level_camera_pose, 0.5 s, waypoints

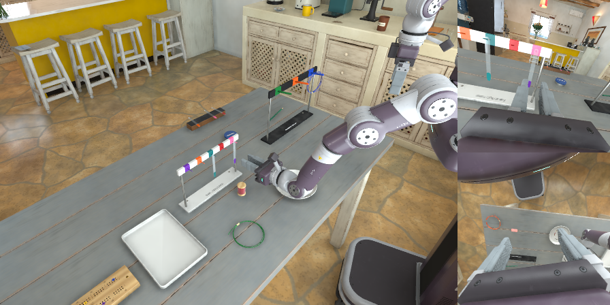R 507 409 852, 0 100 0, -45 0 -89, 94. L 57 694 831, -71 9 70, 70 -4 71, 24. Base. Camera 812, -1 62 79, 100 2 0
R627602463500600500455500411094 L514674458429509570570496571024 B500500500

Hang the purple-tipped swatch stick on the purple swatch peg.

L503672467429509570570497572024
